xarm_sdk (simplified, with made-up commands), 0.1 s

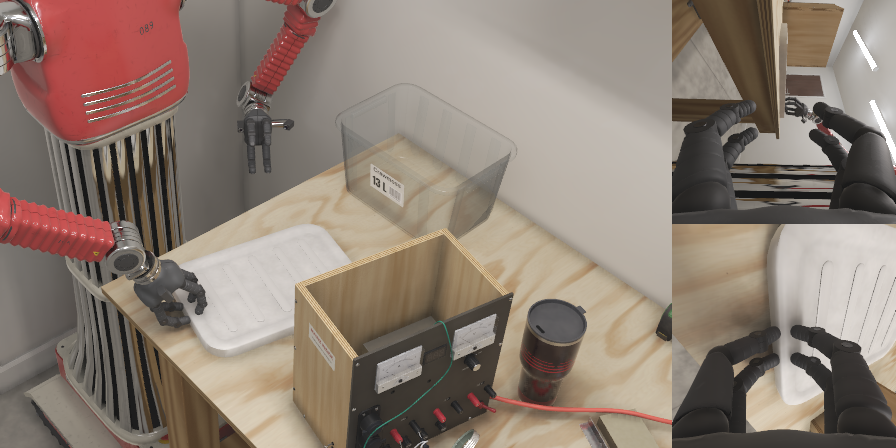R 433 -114 926, 10 46 -88, 19 86 47, 10, tips 18 -11 143, 18 15 145, -18 15 145, -18 -13 144. L 126 309 917, 82 -57 0, 0 0 100, 63, tips 18 40 146, 18 -39 147, -18 -40 147, -18 40 147. Camera 1563 -811 2309, -54 52 -66, 67 75 4
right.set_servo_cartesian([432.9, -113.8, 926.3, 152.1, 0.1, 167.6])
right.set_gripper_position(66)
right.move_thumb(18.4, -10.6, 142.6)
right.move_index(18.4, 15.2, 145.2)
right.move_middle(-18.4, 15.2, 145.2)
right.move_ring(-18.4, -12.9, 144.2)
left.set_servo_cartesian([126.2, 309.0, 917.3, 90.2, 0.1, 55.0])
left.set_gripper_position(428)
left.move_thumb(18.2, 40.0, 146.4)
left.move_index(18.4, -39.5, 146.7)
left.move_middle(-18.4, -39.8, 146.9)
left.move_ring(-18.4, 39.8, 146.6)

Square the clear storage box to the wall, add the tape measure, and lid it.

right.set_servo_cartesian([434.6, -109.0, 927.0, 152.1, 0.1, 170.8])
right.set_gripper_position(0)
right.move_thumb(18.4, 13.9, 127.7)
right.move_index(18.4, -26.2, 115.7)
right.move_middle(-18.4, -26.4, 115.7)
right.move_ring(-18.4, 26.0, 116.7)
left.set_servo_cartesian([126.2, 309.2, 917.2, 90.2, 0.1, 55.0])
left.set_gripper_position(430)
left.move_thumb(18.2, 40.4, 146.5)
left.move_index(18.4, -39.8, 146.7)
left.move_middle(-18.4, -40.3, 146.9)
left.move_ring(-18.4, 40.4, 146.7)
